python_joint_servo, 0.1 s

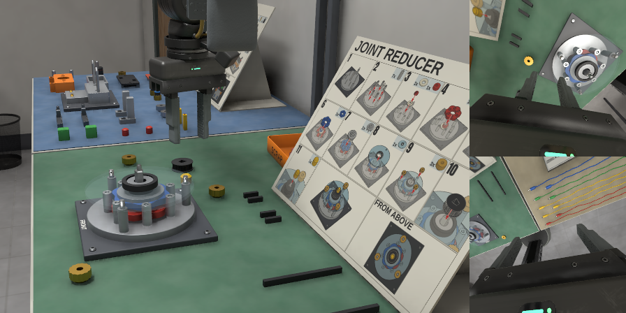R joints 143 33 -131 90 -84 42 134, 516 -350 370, 0 0 -100, 0 -100 0, 110. L joints 109 25 -118 99 -68 15 98, 539 210 127, -1 0 -100, -91 -43 1, 41. Torso joints 747. Base. Camera 481 -652 398, 14 93 -34, 99 -15 1
right.servo_j([2.493, 0.568, -2.291, 1.576, -1.463, 0.736, 2.336])
right.gripper.move(0.110)
left.servo_j([1.908, 0.438, -2.054, 1.732, -1.190, 0.256, 1.707])
left.gripper.move(0.041)
torso.move(0.747)
base.move(0.000, 0.000, 0.000)

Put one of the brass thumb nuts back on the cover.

left.servo_j([1.880, 0.438, -2.064, 1.602, -1.205, 0.263, 1.771])
